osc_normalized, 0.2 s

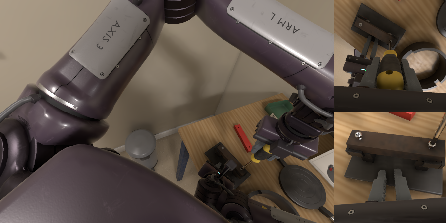R 386 -15 884, 73 -6 -68, -8 -100 0, 13. L 408 -73 1082, 1 1 -100, 9 -100 -1, 33. Base. Camera 112 44 1507, 48 35 -81, 60 -80 0

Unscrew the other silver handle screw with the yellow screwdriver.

[0.000, 0.000, 0.000, 0.000, 0.000, 0.000, 0.76, 0.000, 0.007, 0.000, 0.009, 0.009, 0.631, 1.00, 0.000, 0.000, 0.000]
